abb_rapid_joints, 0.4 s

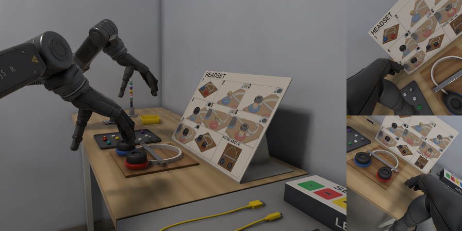R joints 82 74 -56 129 78 -71 47, 443 -240 130, -2 19 -98, 98 19 2, 96, tips 15 -12 123, 21 106 124, 4 106 125, -13 107 122, -28 104 102. L joints 99 20 -64 88 54 -98 57, 599 57 195, 0 0 -100, -100 0 0, 96, tips 15 12 123, 21 -106 124, 4 -106 125, -13 -107 122, -28 -104 102. Torso joints 182. Base. Camera 387 -845 315, 34 92 -21, 94 -35 0
T_ROB_R: MoveAbsJ [82.0,74.4,-56.4,129.1,77.8,-71.4,47.3], vmax, fine, tool0;
T_ROB_R: g_MoveTo 96.0;
T_ROB_R: Set_thumb [14.9,-12.0,123.1];
T_ROB_R: Set_index [21.1,105.6,124.2];
T_ROB_R: Set_middle [3.9,106.3,125.3];
T_ROB_R: Set_ring [-12.5,106.7,121.6];
T_ROB_R: Set_little [-28.2,104.3,102.2];
T_ROB_L: MoveAbsJ [98.9,19.9,-64.0,88.2,54.3,-98.3,57.4], vmax, fine, tool0;
T_ROB_L: g_MoveTo 96.0;
T_ROB_L: Set_thumb [15.1,12.0,123.1];
T_ROB_L: Set_index [21.1,-105.7,124.2];
T_ROB_L: Set_middle [4.0,-106.2,125.3];
T_ROB_L: Set_ring [-12.5,-106.9,121.5];
T_ROB_L: Set_little [-28.1,-104.4,102.2];
Set_torso [182.5];
Set_base [0.0,0.0,0.0];

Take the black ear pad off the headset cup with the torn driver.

T_ROB_R: MoveAbsJ [94.3,65.9,-66.5,128.2,76.9,-76.0,44.5], vmax, fine, tool0;
T_ROB_L: MoveAbsJ [99.0,19.9,-64.0,88.2,54.4,-98.4,57.4], vmax, fine, tool0;
